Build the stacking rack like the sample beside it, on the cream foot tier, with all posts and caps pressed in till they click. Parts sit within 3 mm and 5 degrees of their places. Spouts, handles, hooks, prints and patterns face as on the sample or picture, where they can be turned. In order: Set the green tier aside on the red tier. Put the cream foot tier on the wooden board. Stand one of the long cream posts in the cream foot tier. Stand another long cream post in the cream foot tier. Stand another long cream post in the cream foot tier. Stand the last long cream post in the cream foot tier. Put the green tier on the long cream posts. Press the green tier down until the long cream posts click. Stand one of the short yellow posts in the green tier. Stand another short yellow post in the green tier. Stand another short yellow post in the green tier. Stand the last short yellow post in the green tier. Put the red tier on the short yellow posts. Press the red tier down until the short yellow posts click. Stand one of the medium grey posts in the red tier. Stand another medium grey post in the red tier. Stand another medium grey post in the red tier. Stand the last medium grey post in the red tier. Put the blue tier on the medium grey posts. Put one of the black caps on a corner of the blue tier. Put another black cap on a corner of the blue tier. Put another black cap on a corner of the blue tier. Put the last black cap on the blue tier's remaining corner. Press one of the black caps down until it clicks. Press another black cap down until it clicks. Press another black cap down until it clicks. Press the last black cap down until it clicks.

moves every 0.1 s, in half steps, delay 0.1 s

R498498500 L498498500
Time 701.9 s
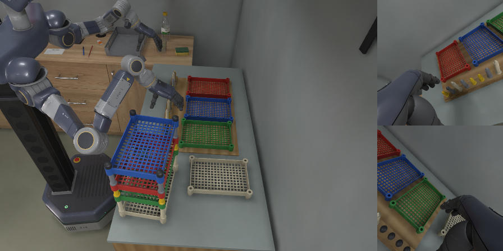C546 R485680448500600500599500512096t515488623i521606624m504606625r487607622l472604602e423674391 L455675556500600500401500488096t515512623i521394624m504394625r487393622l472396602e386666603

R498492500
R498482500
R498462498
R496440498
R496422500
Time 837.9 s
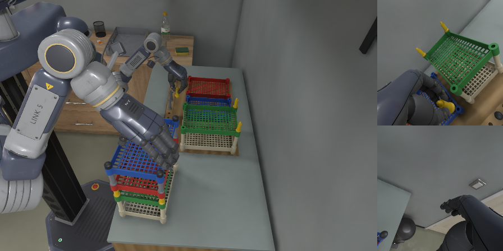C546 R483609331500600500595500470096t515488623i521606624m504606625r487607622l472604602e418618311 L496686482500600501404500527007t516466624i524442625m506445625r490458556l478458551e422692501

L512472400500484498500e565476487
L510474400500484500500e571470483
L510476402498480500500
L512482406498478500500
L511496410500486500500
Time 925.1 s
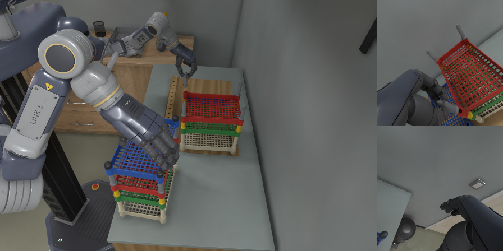C546 R483609331500600500595500470096t515488623i521606624m504606625r487607622l472604602e418618311 L504660475501600500400501505008t516465624i524442625m507443625r490457556l478458550e439656526

hold
hold
L500512502498500498500
L502524504496500498500
L500528504
L498528502500500498500
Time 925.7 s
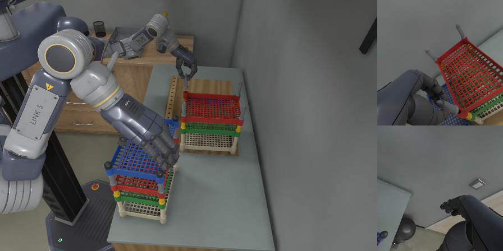C546 R483609331500600500595500470096t515488623i521606624m504606625r487607622l472604602e418618311 L505663476501600498400501505008t516465624i524442625m507443625r490457556l478458550e437659525

L498524500
L498518500
L498508500
hold
hold
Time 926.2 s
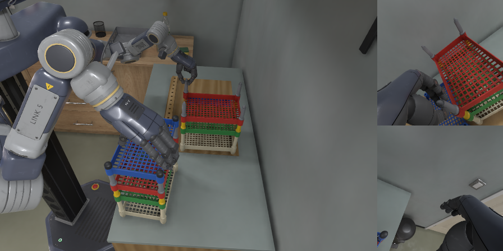C546 R483609331500600500595500470096t515488623i521606624m504606625r487607622l472604602e418618311 L505669476502600498400502505008t516465624i524442625m507443625r490457556l478458550e434664524

Lt501490497m499505498r500499500
Lt501496500i499498501m499502500r500500501
Lt500510503i501484504m500493502r500505511l501503504
Lt500528503i499464502m500471504r499500541l504507524
Lt499542499i498467500m499458501r497461563l501490550
Lt500534497i497472496m498460498r498437552l494451551
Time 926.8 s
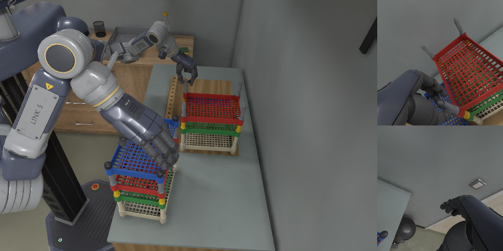C546 R483609331500600500595500470096t515488623i521606624m504606625r487607622l472604602e418618311 L505669476502600498400502505020t516470626i524431628m506439626r490462563l479461553e434664524

Lt500521496i498485496m498477496r499444523l491432526
Li499491497r499472502l495454504
Lt500504499r500487498l498478493
Lr500491499l499492496
Lr500494499
